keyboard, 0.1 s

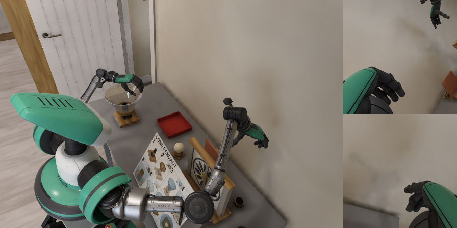R 328 738 656, -1 100 1, 98 1 21, 96, tips 16 -24 118, 18 117 119, 3 78 112, -13 87 115, -28 102 102. L -173 803 1086, 62 77 -12, -76 63 15, 35, tips 15 -22 124, 21 -72 125, 4 -72 125, -12 -72 121, -28 -75 109. Base. Camera 1141, 1 66 75, 100 -2 0

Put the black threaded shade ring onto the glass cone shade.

R> x23 thumb 2 1 0 middle 0 -1 -5 ring 0 -2 -10 little 1 -9 -20 L> x1
